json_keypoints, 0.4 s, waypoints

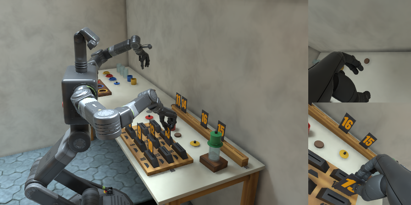R 425 -252 180, 5 1 -100, 97 24 6, 0, tips 15 38 124, 24 51 125, 6 51 125, -10 43 56, -22 42 51. L 423 500 290, 0 0 -100, -57 -82 0, 49, tips 15 -15 125, 24 -79 126, 6 -78 125, -10 -40 66, -21 -39 60. Base. Camera 137 -1450 850, 16 90 -40, 98 -18 -1
{"right": {"points": [418.5, -253.2, 299.7, 415.4, -254.5, 179.3, 434.8, -249.8, 180.4], "thumb": [15.1, 37.6, 124.1], "index": [24.2, 51.5, 125.3], "middle": [6.0, 51.4, 125.5], "ring": [-9.9, 43.4, 55.7], "little": [-22.0, 42.0, 50.8]}, "left": {"points": [422.3, 500.5, 410.2, 403.1, 472.1, 290.2, 442.3, 528.3, 290.2], "thumb": [15.0, -15.0, 124.5], "index": [23.9, -78.8, 125.7], "middle": [6.3, -78.2, 125.2], "ring": [-10.0, -40.1, 66.3], "little": [-21.1, -39.3, 59.6]}, "base": [0.0, 0.0, 0.000]}

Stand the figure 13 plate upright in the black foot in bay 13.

{"right": {"points": [397.5, -267.3, 281.8, 393.7, -268.9, 161.4, 413.5, -264.0, 162.5], "thumb": [16.0, 45.7, 121.9], "index": [22.9, 46.9, 123.6], "middle": [5.6, 46.7, 123.3], "ring": [-10.0, 43.7, 55.5], "little": [-21.6, 42.0, 50.8]}, "left": {"points": [422.6, 500.6, 409.8, 403.5, 472.4, 289.8, 442.6, 528.6, 289.9], "thumb": [15.2, -14.5, 124.5], "index": [23.9, -78.4, 125.7], "middle": [6.2, -77.5, 125.2], "ring": [-10.2, -40.4, 65.6], "little": [-20.8, -39.3, 59.6]}, "base": [-0.1, -0.2, 0.000]}
